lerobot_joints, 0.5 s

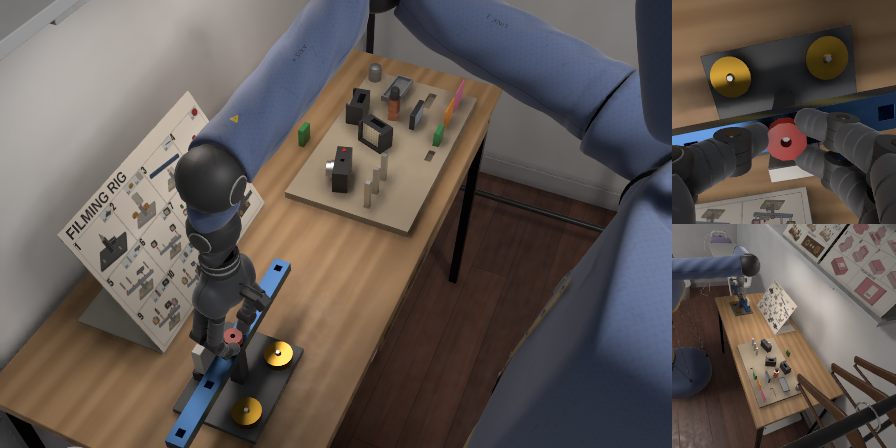R joints 100 5 -102 109 -76 6 102, 586 166 148, 0 0 -100, -4 100 0, 18, tips 0 -22 176, 15 17 177, -15 19 177. Torso joints 713. Base. Camera 21 590 1156, 43 -52 -73, -77 -64 0
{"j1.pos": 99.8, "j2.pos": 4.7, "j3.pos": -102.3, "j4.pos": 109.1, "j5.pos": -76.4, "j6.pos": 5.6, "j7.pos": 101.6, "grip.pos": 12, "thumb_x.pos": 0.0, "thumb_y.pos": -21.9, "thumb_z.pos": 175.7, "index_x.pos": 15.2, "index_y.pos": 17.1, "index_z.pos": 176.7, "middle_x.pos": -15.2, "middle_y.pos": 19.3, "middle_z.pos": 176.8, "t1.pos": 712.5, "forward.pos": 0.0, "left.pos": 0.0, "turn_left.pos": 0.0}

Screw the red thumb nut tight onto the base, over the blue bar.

{"j1.pos": 97.9, "j2.pos": 4.9, "j3.pos": -99.9, "j4.pos": 108.8, "j5.pos": -78.9, "j6.pos": 4.5, "j7.pos": 155.3, "grip.pos": 1, "thumb_x.pos": 0.0, "thumb_y.pos": -5.1, "thumb_z.pos": 169.0, "index_x.pos": 15.2, "index_y.pos": 9.8, "index_z.pos": 174.3, "middle_x.pos": -15.2, "middle_y.pos": 4.6, "middle_z.pos": 171.3, "t1.pos": 712.3, "forward.pos": 0.0, "left.pos": 0.1, "turn_left.pos": 0.0}
